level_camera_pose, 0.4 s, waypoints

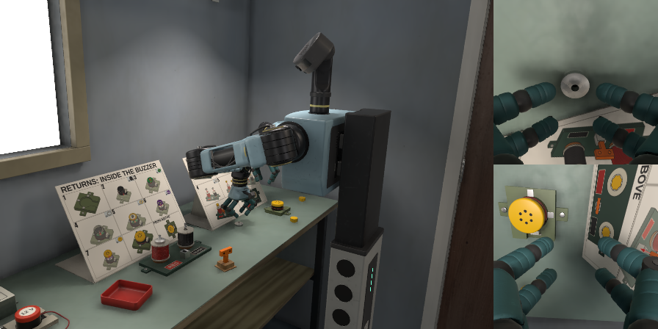R 95 491 1690, 0 100 0, -89 0 46, 42, tips 19 -29 132, 19 29 131, -19 29 131, -19 -29 131. L -16 587 1471, 0 100 0, -80 0 -60, 31, tips 18 24 109, 19 -24 109, -19 -24 109, -19 24 109. Base. Camera 622, 1 24 97, 100 -3 0
R524623673500600500411500546042t500500500i500500500m500500500r500500500 L496647618500600500420500440031t500500500i500500500m500500500r500500500 B500500500

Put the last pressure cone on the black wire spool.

L496657618500600500420500440032i500499499
